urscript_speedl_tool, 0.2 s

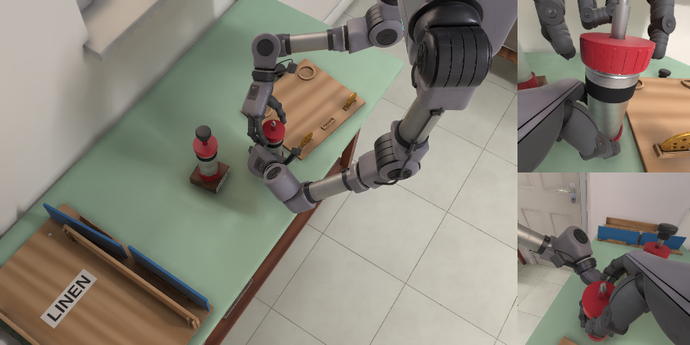R 31 1272 876, 38 87 -31, -64 0 -77, 69, tips 15 4 124, 24 88 125, 5 88 125, -11 41 62, -27 39 55. L 34 1399 880, 34 77 54, 85 1 -53, 54, tips 16 -12 125, 23 -80 126, 5 -82 125, -12 -43 56, -28 -40 51. Base. Camera 1419, 0 86 50, 100 1 0

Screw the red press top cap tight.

speedl(in_tool([0.000, 0.000, 0.000, 0.81, 0.02, -1.43]), a=5) # right
rq_move(97) # right
set_thumb([0.001, 0.020, 0.000]) # right
set_index([-0.006, -0.022, 0.000]) # right
set_middle([0.000, -0.019, 0.000]) # right
set_ring([0.000, -0.003, 0.008]) # right
set_little([0.003, -0.004, 0.011]) # right
speedl(in_tool([-0.001, 0.003, 0.000, -1.00, 0.02, 1.19]), a=5) # left
rq_move(152) # left
set_thumb([0.000, 0.000, 0.000]) # left
set_index([0.000, 0.000, 0.000]) # left
set_middle([0.000, 0.000, 0.000]) # left
set_ring([0.000, 0.000, 0.000]) # left
set_little([0.000, 0.000, 0.000]) # left
set_base([0.000, 0.000, 0.00])
